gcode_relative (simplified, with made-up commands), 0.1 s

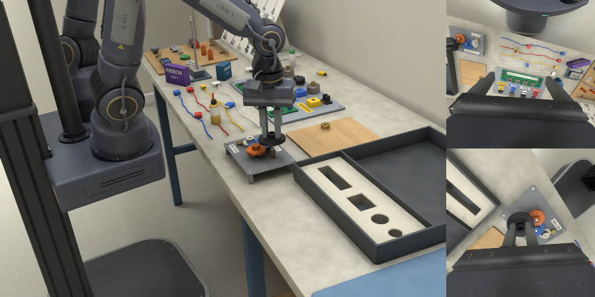R 351 -393 100, 0 0 -100, -71 71 0, 19. L 375 -48 347, 0 0 -100, 0 100 0, 110. Camera -180 -1271 616, 37 80 -47, 88 -46 -10

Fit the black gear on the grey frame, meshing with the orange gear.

T1 G91 G1 X0.1 Y0.3 Z-2.1 A0.0 B0.0 C0.0 S0.3
